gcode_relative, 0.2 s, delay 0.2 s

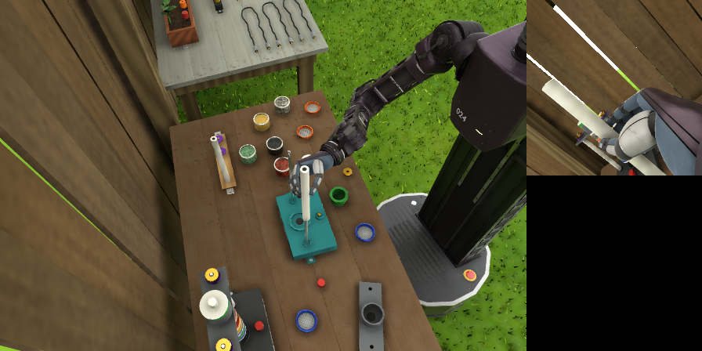R 545 -29 333, 55 83 -2, 83 -55 0, 14, tips 13 24 105, 18 51 106, 3 51 106, -11 51 102, -24 46 92. Base. Camera 741 380 1099, -14 -54 -83, -91 40 -10

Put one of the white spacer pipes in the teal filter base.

G91 G1 X-0.1 Y0.2 Z-44.3 A0.0 B0.0 C0.0 S0.0
